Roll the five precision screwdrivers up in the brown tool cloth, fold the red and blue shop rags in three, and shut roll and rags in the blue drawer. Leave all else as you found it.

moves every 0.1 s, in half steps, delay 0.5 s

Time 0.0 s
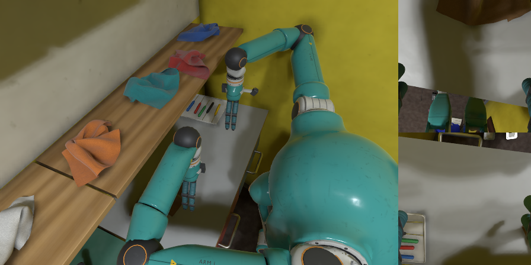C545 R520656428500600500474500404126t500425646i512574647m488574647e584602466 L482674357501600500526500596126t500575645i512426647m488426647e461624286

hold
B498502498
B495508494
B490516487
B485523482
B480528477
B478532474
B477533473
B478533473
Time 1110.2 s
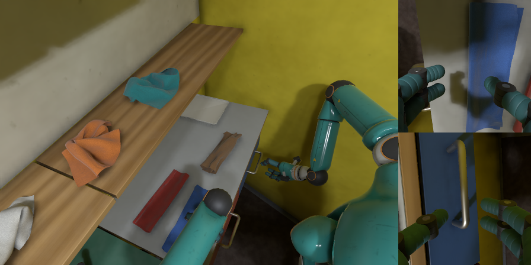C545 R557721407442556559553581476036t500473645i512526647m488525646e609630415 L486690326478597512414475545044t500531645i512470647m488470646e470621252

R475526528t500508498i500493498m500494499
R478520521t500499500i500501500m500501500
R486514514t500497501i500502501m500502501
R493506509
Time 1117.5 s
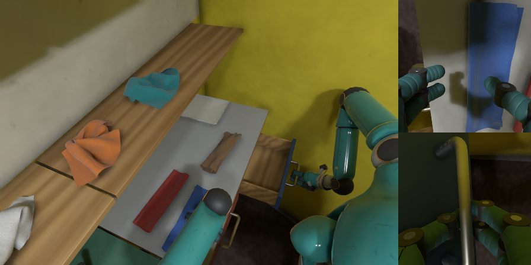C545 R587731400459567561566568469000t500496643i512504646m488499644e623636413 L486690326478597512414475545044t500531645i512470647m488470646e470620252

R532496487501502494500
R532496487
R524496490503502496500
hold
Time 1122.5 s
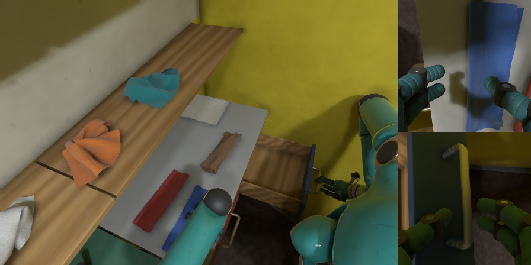C545 R610725385465569564569564468028t500477645i512522646m488521647e637641408 L486690326478597512414475545044t500531645i512470647m488470646e470620252

B499511500
hold
hold
hold
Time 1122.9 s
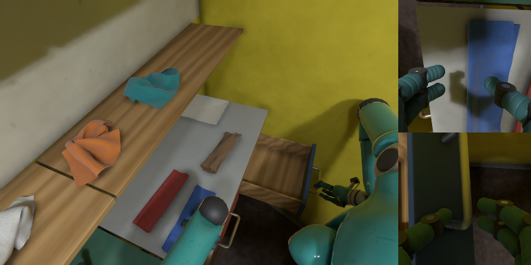C545 R606725378465569564569565468028t500477645i512522646m488522647e634641401 L483690319478597512414475545044t500531645i512470647m488470646e467620245

hold
hold
hold
hold
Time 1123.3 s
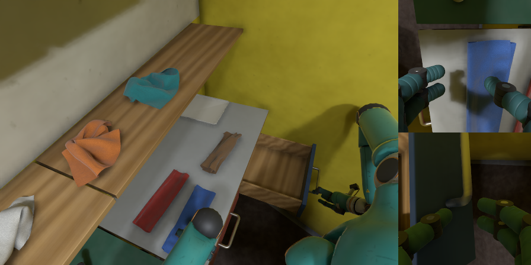C545 R604725373465569564569564468028t500477645i512522646m488522647e631641396 L480690314478597512414475545044t500531645i512470647m488470646e464620240

hold
R503490505501498506500
R505478507502494514500e527472498
R508466511502490523500e541456494
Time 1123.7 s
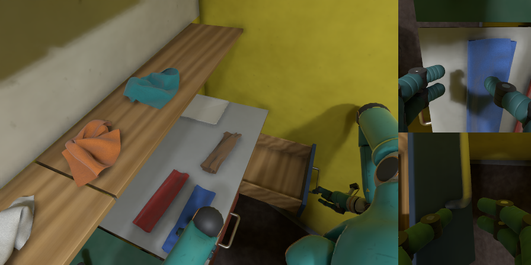C545 R604725373465569564569564468028t500477645i512522646m488522647e631641397 L480690314478597512414475545044t500531645i512470647m488470646e464620240

R512458514502488527500
R512454516502488529500
R510454516504488529500
R505456517504488527500
R497460520500488524500e522454491
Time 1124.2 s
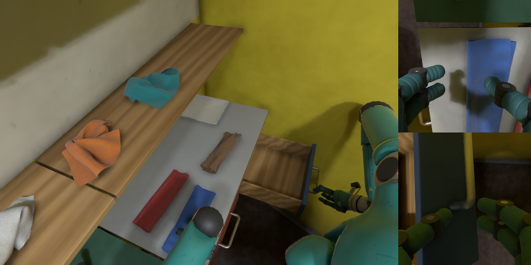C545 R604722374461567563567568470028t500477645i512522646m488522647e634638396 L480690314478597512414475545044t500531645i512470647m488470646e464620240

R470470524497488516500
R445478528495488505500
R428482531493490503500
R428484533492490501500
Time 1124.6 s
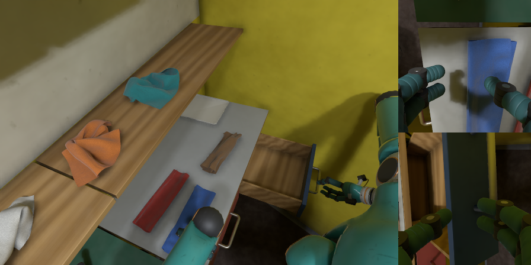C545 R606713377443556560554581476028t500477645i512522646m488522647e641627395 L480690314478597512414475545044t500531645i512470647m488470646e464620240

R428484533494488501500
R429484529494490499500
R425482525492490497500
R424482518491492494500
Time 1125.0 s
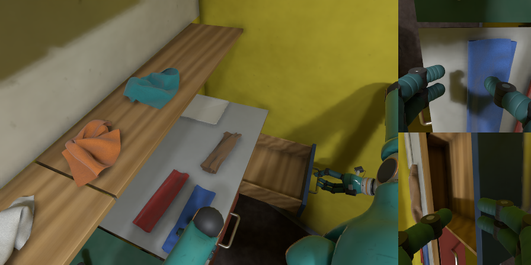C545 R600706382432549554546586479028t500477645i512522646m488522647e643617395 L480690314478597512414475545044t500531645i512470647m488470646e464620240

R425482514491492494500
R425482512491492494500
R425480512489492492500
R423480512489492492500
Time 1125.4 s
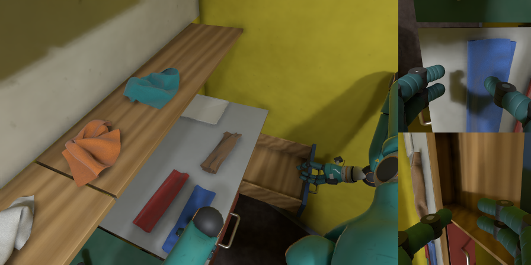C545 R584703389428552546547585478028t500477645i512522646m488522647e641607394 L480690314478597512414475545044t500531645i512470647m488470646e464620240

R421480512491492493500
R425484512491492493500
R440486509493494495500
R459490506494496497500
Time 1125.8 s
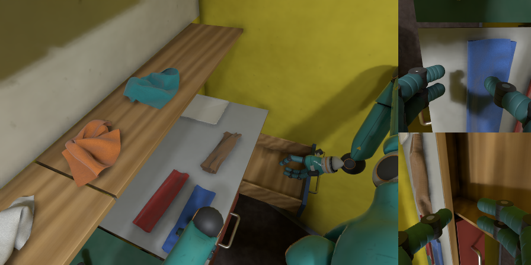C545 R568699392428558538552582476028t500477645i512522646m488522647e640601394 L480690314478597512414475545044t500531645i512470647m488470646e464620240

R481494503
hold
R500500500
hold
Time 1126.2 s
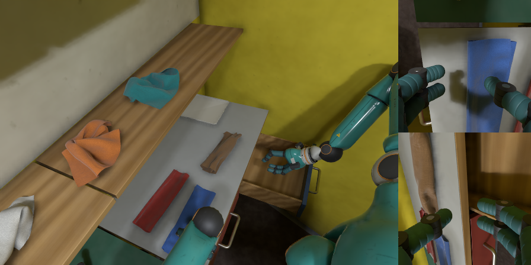C545 R551695395429564530559577473028t500477645i512522646m488522647e637600395 L480690314478597512414475545044t500531645i512470647m488470646e464620240

hold
R496500497498498502500
R485498490493496505500
R471496479489492508500
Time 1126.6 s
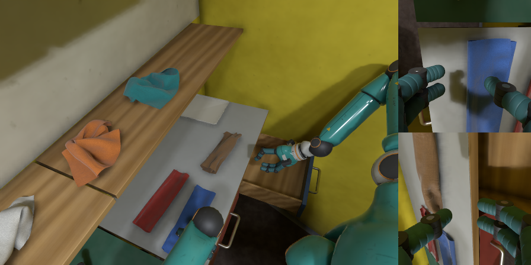C545 R546694395430566527560575472028t500477645i512522646m488522647e636600396 L480690314478597512414475545044t500531645i512470647m488470646e464620240

R457492467484488512500
R446488455478484513500
R440486442472480512500e471512516
R436484431466474511500e461512516
R436484421463470506500e459516518
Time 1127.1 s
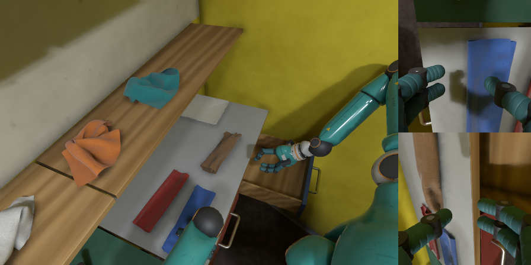C545 R544694394428565524559575472028t500477645i512522646m488522647e635601396 L480690314478597512414475545044t500531645i512470647m488470646e464620240

R445486414462468500500e457524515
R453488412463466492500e451524515
R463494413468464483500e445520516
R474500419474464476500
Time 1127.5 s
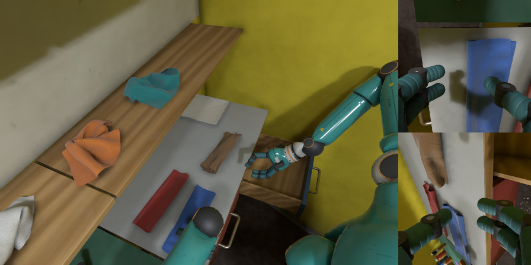C545 R534691384421561506556575466028t500477645i512522646m488522647e631604398 L480690314478597512414475545044t500531645i512470647m488470646e464620240

R484508433481468465500e435516512
R490506450490472460500e434510508
R497514469501478454500e432508505
R498518488510486451500e431506501
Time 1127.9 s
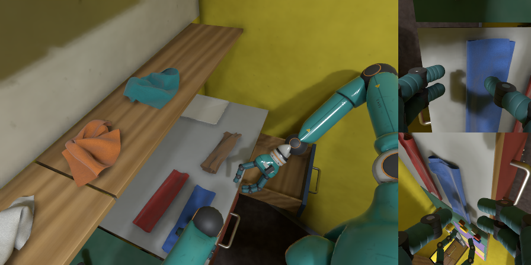C545 R521688366424558471565565460028t500477645i512522646m488522647e621608402 L480689314478597512414475545044t500531645i512470647m488470646e464620240

R495518505520494453500e430502497
R491512521529502456500e432498493
R484508534535508461500e435498492
R479500543538514467500e439494490
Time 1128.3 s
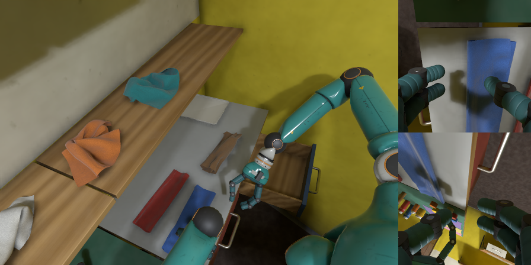C545 R518689350449567446586542470028t500477645i512522646m488522647e608611404 L480690314478597512414475545044t500531645i512470647m488470646e464620240

R479494545539518474500e445492489
R477488545538520480500e451492490
R475484543533522485500e457492489
R478482535528520490500e465494490
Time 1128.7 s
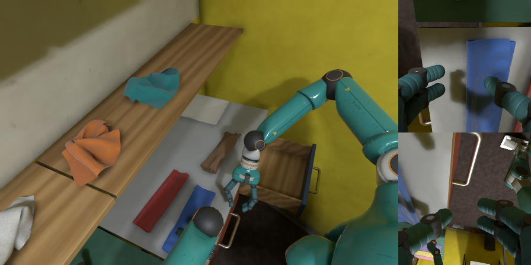C545 R517693351478586454597514479028t500477645i512522646m488522647e593612404 L480690314478597512414475545044t500531645i512470647m488470646e464620240

R481482529525516496500e475494490
R489488520519510497500e481496493
R492490511511506498500
R497500504
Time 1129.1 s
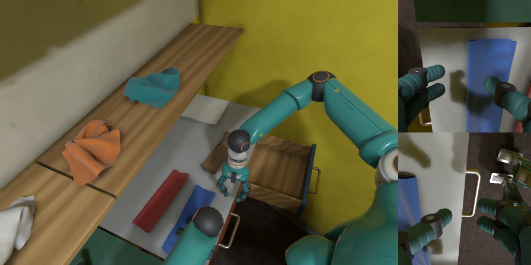C545 R513692361492598482595502469028t500477645i512522646m488522647e581611402 L480690314478597512414475545044t500531645i512470647m488470646e464620240

hold
hold
hold
R500498500
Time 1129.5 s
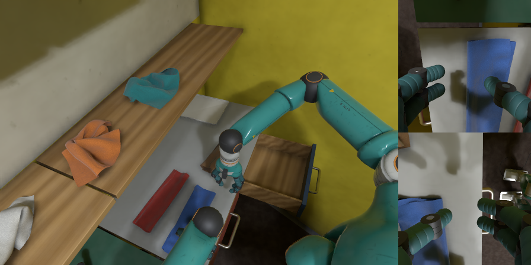C545 R509689368496600500591504458028t500477645i512522646m488522647e576609400 L480690314478597512414475545044t500531645i512470647m488470646e464620240

R500496500 L500496500
R500496500502500502500e501504508 Le489506502
Re500512514 L500496500e481514505
R502500500e497522520 Le474524508
R498490502e499518520 L497490504502500502500e474522510
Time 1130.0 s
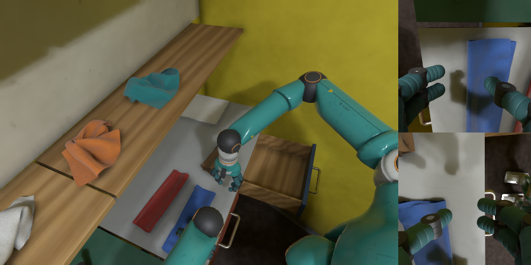C545 R508689368497600502590504457028t500477645i512522646m488522647e575609399 L480690314478597512414475545044t500531645i512470647m488470646e464620240

Re497524520 Le474528510
R500496500e495528517 L500496500e474530512
Re497530516 Le476530510
R500498500e498532514 L500498498e480530511
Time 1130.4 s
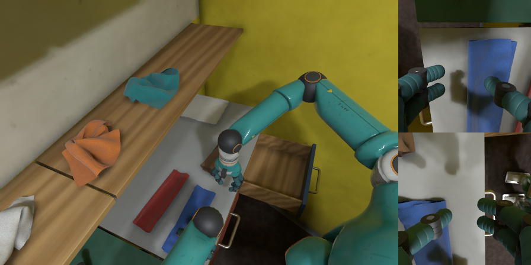C545 R509689368496600502590504457028t500477645i512522646m488522647e574611401 L481690314479597511414476545044t500531645i512470647m488470646e462622240

R500498500e498528510 L500496500e486524510
Re497526508 L500502500e489524508
R500500500498500498500e497520506 Le493518507
R500504502e497516504 L500504500e495516505
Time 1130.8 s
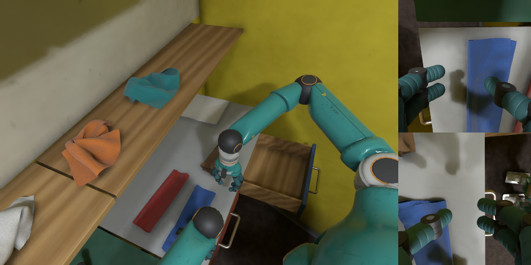C545 R508688368496600502590505457028t500477645i512522646m488522647e574616405 L480690314478597512414475545044t500531645i512470647m488470646e457628242

Le497506504
hold
hold
hold
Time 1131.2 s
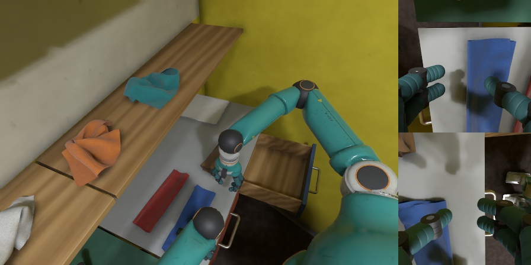C545 R508688368495600502590505457028t500477645i512522646m488522647e574622407 L480690314478597512414475545044t500531645i512470647m488470646e453634244

hold
hold
Le500530500
Le503558505
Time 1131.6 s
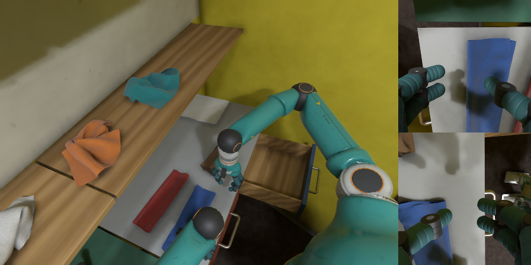C545 R508688368497600501590504457028t500477645i512522646m488522647e573625408 L480690314478597512414475545044t500531645i512470647m488470646e452636245

Le505570507
Le509572509
Le512572512
Le515558510
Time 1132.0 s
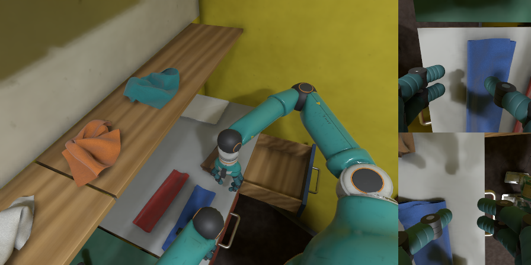C545 R508688368497600501590504457028t500477645i512522646m488522647e573625408 L480690314478597512414475545044t500531645i512470647m488470646e452636245

L500502498
hold
hold
hold
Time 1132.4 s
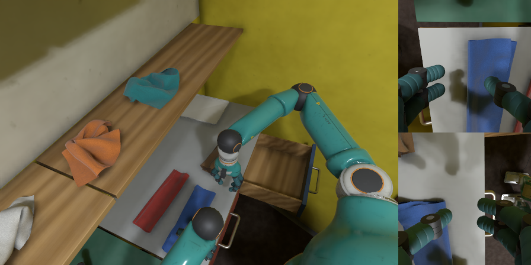C545 R508689368497600501590504457028t500477645i512522646m488522647e573625408 L480690315478597512414475545044t500531645i512470647m488470646e453649246

hold
R488506488t500502500m500499500 L497506508497498495500t500495500i500505500m500505500
R473514478t500505499i500497500m500496499 L492514515495498491500e499494506
R457524467t500502500i500499500m500499500 L488522524494498487500t500495500i500505500e497484506
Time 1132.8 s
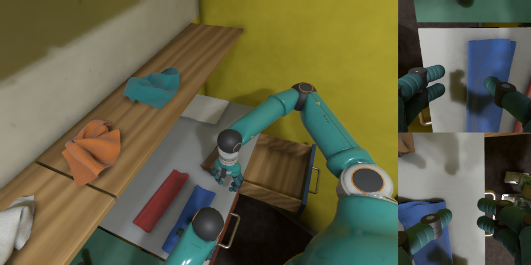C545 R508689368497600501590504457028t500477645i512522646m488522647e573624408 L480690314478597512414475545044t500531645i512470647m488470646e455657248

R448528459t500499500 L485526528492498485500t500495500i500505500m500505500e498478510
R442530456 L485526532491498482500t500496500i500504500e500478514
R446532457m500501500 L485528530491498482500m500502500e501482516
R457524465502500502500 L488522524494498487500t500493498i500506498m500505499e502484514
R470516475 L491514517497498491500t500498500i500502500m500501500e502488511
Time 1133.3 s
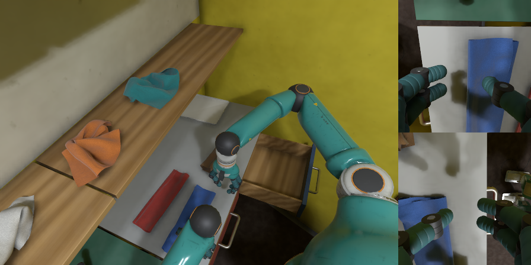C545 R506690366497600501590504457025t500479645i512522646m488521646e569626407 L480691316481598510413478545037t500528645i512473647m488473646e455656248

R484508487 L496508510499498496500t500501500i500500501e501494506
Lt500503501i500498501
L500500500
hold
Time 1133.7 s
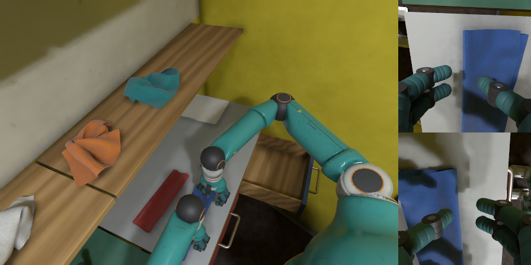C545 R494696357497600501590503457025t500478645i512521646m488520646e555630402 L477697322493600503411492544028t500523645i512478647m488478646e455652251

hold
hold
R500508502 L500508500
R498516502 L500516500
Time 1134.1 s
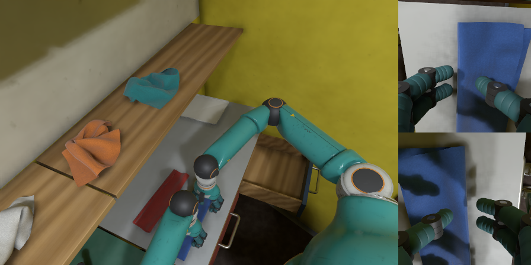C545 R490699354496600502590504457026t500478645i512521646m488521646e550632400 L476699324497600501410497543025t500521645i512479647m488479646e456650253

R496522501500498500500 L500522500500498500500
R496520501 L498520500
R496520501500498500500 L498520500500498500500
R496518501 L498518500
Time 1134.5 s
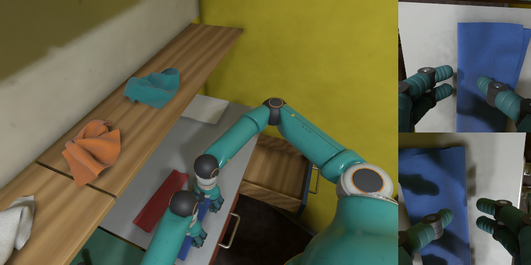C545 R490698354496600502590505457026t500478645i512521646m488521646e550632400 L476699324497600502410496543026t500522645i512479647m488479646e455650253

L500512500
hold
R500500500
hold
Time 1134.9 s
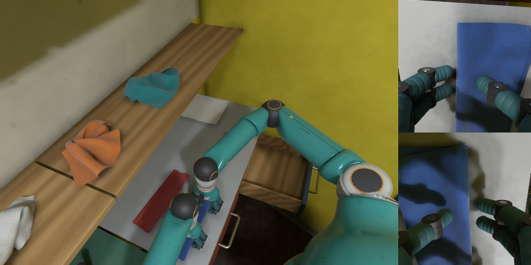C545 R489703354496600502590505458026t500478645i512521646m488521646e550634399 L475703324497600502409496542026t500522645i512479647m488479646e456652252

hold
R500502500 L500502500
R500504500
L500502500
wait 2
R500502500 L500504500
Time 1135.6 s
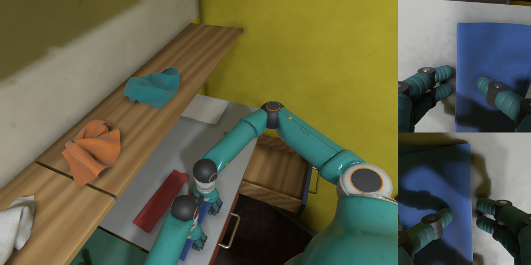C545 R489705354496600502591505458026t500478645i512521646m488521646e549635399 L476705324497600501409496542026t500522645i512479647m488479646e456654252

hold
Rt500499500
hold
hold
R498504500 L500506502
hold
R500506502t500499501
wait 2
Ri500500501m500501501
R500508500 Lm500500501
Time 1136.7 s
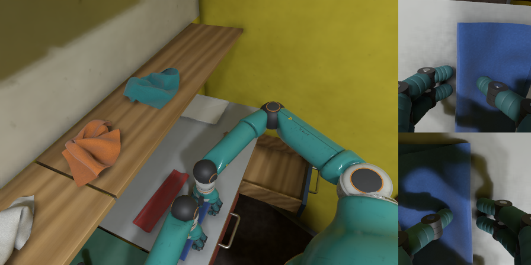C545 R489705354496600502591505458026t500478645i512521646m488521646e549636399 L476706324497600501409496542026t500522645i512479646m488479646e456654252

hold
L498508500
Li500499501
hold
Rt500504500i500496500m500497500 Lt500496500i500503500m500504500
R498506502t500505500i500495500m500495500 L496506501t500495500i500505500m500505500
R495504503t500505500 L493506503t500495500m500505500
R495504503t500505500i500495500m500495500 L493504503t500495500i500505500m500505500
R495504503t500505500i500495500m500495500 L496504501t500496500i500505500m500505500
R496504501t500505500i500495500m500495500 L496504501t500496500i500505500m500505500
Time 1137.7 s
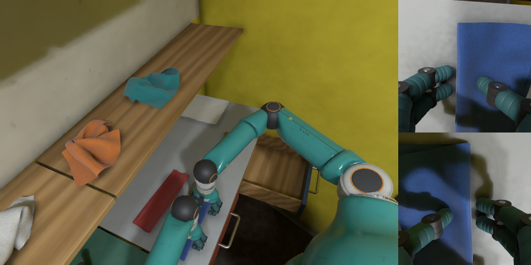C545 R489705354496600502591505458025t500478646i512521647m488520646e549636399 L476706324497600502409496542026t500522645i512480647m488479647e456654252

R496504501t500505500i500495500m500495500 L496504501t500495500i500505500m500505500
Rt500505500i500494500m500495500 L493504503i500505500m500506500
R495506503t500506500i500494500m500494500 Lt500495500i500505500m500506500
R495506503t500501499i500493499m500493499 L496506501t500495500i500506500m500507499
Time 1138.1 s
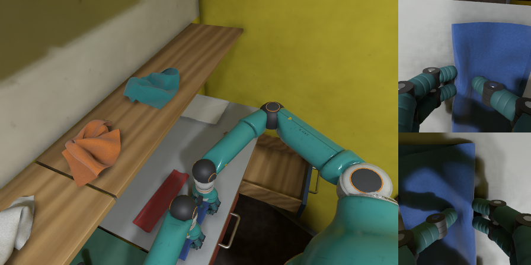C545 R488705355496600502591505458014t500483646i512515647m488515647e549636399 L475706325497600502409496542015t500516645i512485647m488485647e456654252

R495506503i500492499m500493499 L494506501t500497500i500506500m500507499
Ri500492499m500492499 L494506501t500500499i500507499m500508499
R497506504i500493499m500493499 L494506501i500508499m500502499
Ri500497499m500497499 Lt500495498i500504498m500504498
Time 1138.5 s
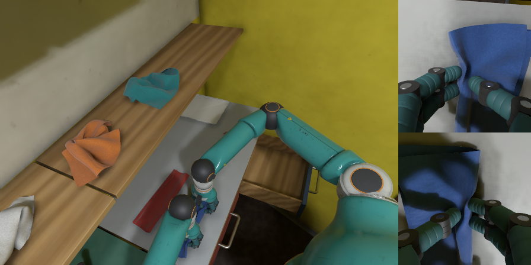C545 R487705355496600502591505458006t500488646i512511648m488511647e548636399 L474705325497600502409496542006t500512646i512490647m488489647e456653253

R497506504t500506498i500495497m500495497 Lt500491497i500505497m500505497
Rt500509497i500493496m500494496 Lt500489497i500505497m500507497
Ri500494497m500494497 L498506500
hold
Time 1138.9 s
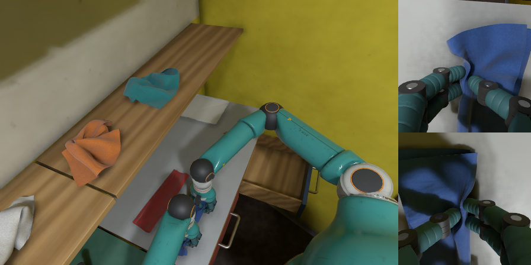C545 R486705355496600502591505458003t500486646i512505648m488506648e548636399 L473705325497600502409496542003t500513646i512494648m488492648e456653253

hold
hold
hold
hold
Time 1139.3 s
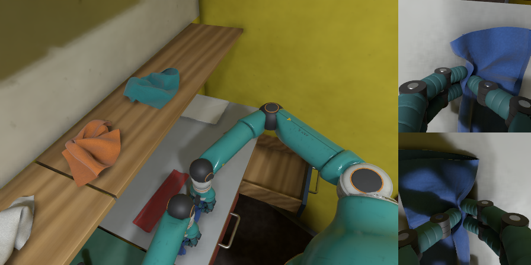C545 R486705355496600502591505458000t500487645i512504647m488505646e548636398 L473705326496600502409496542001t500512646i512495647m488492647e456653253

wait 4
R504500503501500504500t500510496i500492497m500492497 L500500498501500504500t500488495i500508496m500510496
R506494501505500509500t500511495i500491496 L502494498505500509500t500487494
R508486499508500515500m500491496 L505486497508498515500i500508496
R509480495509500520500 L507480497509498520500m500510496
R509476497511498522500 L509474497508498524500
R506476499510496524500e519480507 L511474498508498524500
R506476501510496524500 L511476498511496522500
R506476501509496522500 L510478500511496522500
